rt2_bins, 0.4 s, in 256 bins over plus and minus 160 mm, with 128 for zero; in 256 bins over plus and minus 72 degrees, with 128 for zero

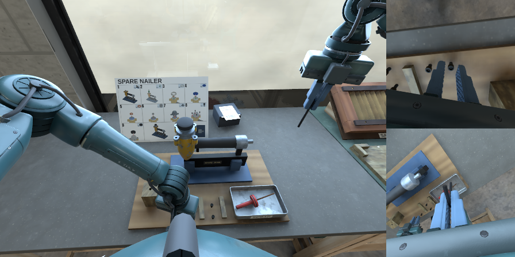R 452 -327 354, 0 1 -100, -39 -92 -1, 4. L 312 27 38, 0 -1 -100, 34 94 0, 19. Base. Head -3 42. Camera 113 -4 592, 74 -4 -67, -5 -100 0

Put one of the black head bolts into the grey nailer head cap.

0 128 128 128 128 128 128 254 128 128 128 129 128 128 222 128 128 128 128 128
